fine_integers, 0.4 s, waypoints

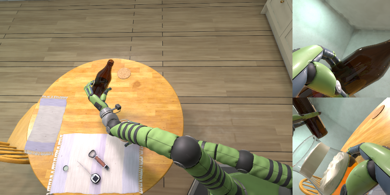R 336 735 84, -34 94 -3, 94 34 0, 94, tips 14 -11 146, 23 101 144, 6 96 144. L 537 847 286, 95 5 -31, -11 -87 -48, 77, tips 13 5 146, 22 -86 144, 6 -87 144. Camera -8 554 1152, 48 6 -87, 3 -100 -5
33627,73541,8386,-9649,-13772,-9362,9403,1376,-1075,14634,2282,10080,14359,556,9575,14396,53723,84726,28615,-22402,5456,-16026,7671,1272,517,14560,2231,-8627,14382,558,-8681,14423

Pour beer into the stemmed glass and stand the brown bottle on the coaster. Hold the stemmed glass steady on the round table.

33630,73537,8466,-9650,-13783,-9364,7945,1479,-87,14851,2203,8901,14405,641,8786,14313,64103,82800,28101,-22819,4118,-18444,6182,1510,-2309,14931,2180,-6485,14060,579,-7511,14219
